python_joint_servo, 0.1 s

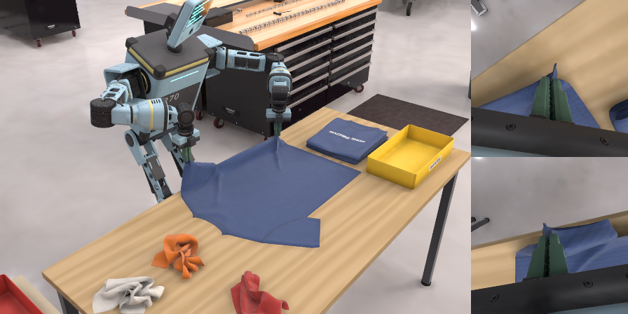R joints 125 56 -104 117 -85 84 -120, 438 -261 112, -5 0 -100, 0 100 0, 3. L joints 107 44 -89 95 85 -87 7, 524 238 58, -4 1 -100, 71 70 -2, 3. Torso joints 418. Base. Camera 1781 -1385 1138, -59 63 -51, 74 68 -2
right.servo_j([2.188, 0.972, -1.816, 2.033, -1.485, 1.459, -2.096])
right.gripper.move(0.003)
left.servo_j([1.867, 0.760, -1.554, 1.661, 1.481, -1.522, 0.114])
left.gripper.move(0.003)
torso.move(0.418)
base.move(0.000, 0.000, 0.000)

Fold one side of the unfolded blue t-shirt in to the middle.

right.servo_j([2.210, 0.918, -1.792, 1.921, -1.428, 1.510, -2.155])
right.gripper.move(0.000)
left.servo_j([1.897, 0.729, -1.573, 1.596, 1.524, -1.538, 0.088])
left.gripper.move(0.000)
